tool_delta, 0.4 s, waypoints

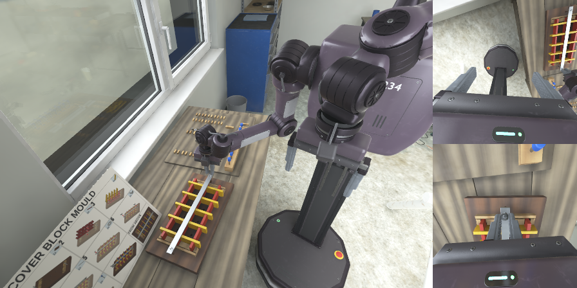R -70 756 669, 0 100 0, 95 0 -30, 14. L 191 374 306, 0 100 0, -80 0 60, 110. Base. Camera 854, -4 66 75, 100 5 0

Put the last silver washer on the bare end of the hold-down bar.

R498501506499500501486 L500499500500500500500 B499500500
